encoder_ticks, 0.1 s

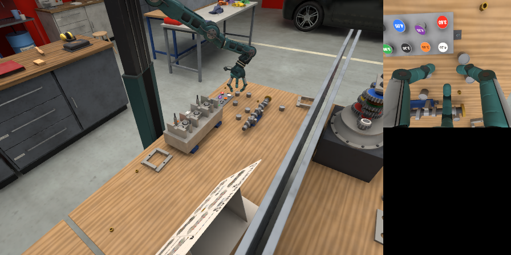R joints -19 49 20 -12 -105 -19, 513 125 85, 2 2 -100, 78 62 3, 49, tips 0 -37 152, 27 15 152, -27 16 152. Torso joints 831. Base. Camera 628 -1115 799, -26 72 -65, 95 30 -6
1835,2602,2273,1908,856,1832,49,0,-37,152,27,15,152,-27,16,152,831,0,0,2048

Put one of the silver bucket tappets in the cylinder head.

1852,2602,2226,1848,929,1728,41,0,-30,151,23,13,150,-23,13,151,830,0,0,2048
